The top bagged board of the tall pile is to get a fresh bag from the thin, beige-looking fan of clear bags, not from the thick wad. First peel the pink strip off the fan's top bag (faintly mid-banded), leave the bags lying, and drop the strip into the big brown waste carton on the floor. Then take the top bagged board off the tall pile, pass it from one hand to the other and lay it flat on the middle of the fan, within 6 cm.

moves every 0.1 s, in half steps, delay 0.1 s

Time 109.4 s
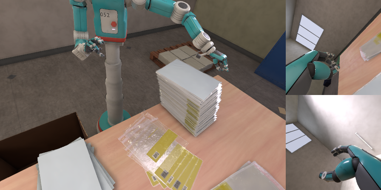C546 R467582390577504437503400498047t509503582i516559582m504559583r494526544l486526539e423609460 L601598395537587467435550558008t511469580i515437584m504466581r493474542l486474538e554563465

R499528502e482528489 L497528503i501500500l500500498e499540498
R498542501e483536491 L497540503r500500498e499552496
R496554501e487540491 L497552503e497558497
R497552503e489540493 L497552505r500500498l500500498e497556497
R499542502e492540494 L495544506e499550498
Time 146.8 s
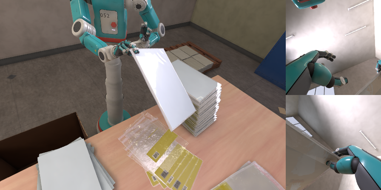C546 R501570366572508431506400494003t511528582i515540582m504543582r493529537l486528534e439583429 L509573415504469405501595469047t510498582i516441583m504441583r494474544l486474539e531600489

hold
hold
Rt503512495m500492496
hold
R496496507
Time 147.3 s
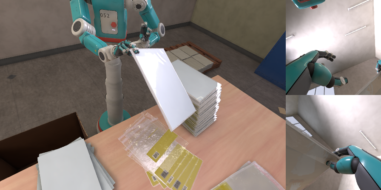C546 R501570366572508431506400494003t510528582i515540582m504542582r493529537l486528534e439582429 L509573415504469405501595469047t510498582i516441583m504441583r494474544l486474539e531600489

hold
hold
hold
L499500502
R497506505e504508501 L499506502e496512499
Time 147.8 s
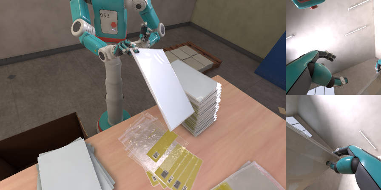C546 R501570366572508431506400494003t510528582i515539582m504542582r493529537l486528534e438583429 L509573415504469405501595469047t510498582i516441583m504441583r494474544l486474539e531600489

R497516505e504520501 L497516503e490526501
R495524506e504530501 L497526503e486536502
R495532504e504538501 L497534503e488542502
R497540503e506544500 L499542502e488548502
R497548505e506546500 L499550502e488552502
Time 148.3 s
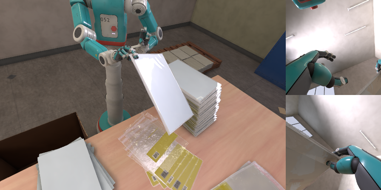C546 R501577366572508431506400494003t510528582i515539582m504542582r493529537l486528534e439589429 L509579415504469405501595469047t510498582i516441583m504441583r494474544l486474539e529606490

R497552505e506546500 L499554502e487550500
R497548503e504546501 L497548503e491548499
R497544503e504546499 L497544503e493548498
R497542505e502546499 L496542501e493548498
R495542506e502546499 L498542501e493546498
